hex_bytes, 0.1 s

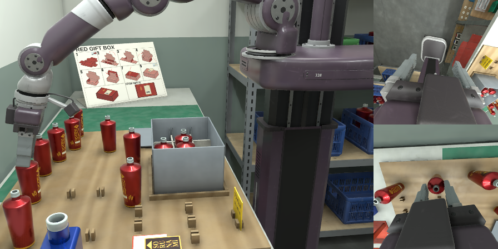R -368 329 727, -23 97 -6, -26 0 97, 43. L 438 206 614, 0 100 0, -99 0 -11, 94. Base. Camera 1277, 0 33 94, 100 0 0

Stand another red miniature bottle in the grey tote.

8008008007FB7F97FFEF4800800800800800800000800800800
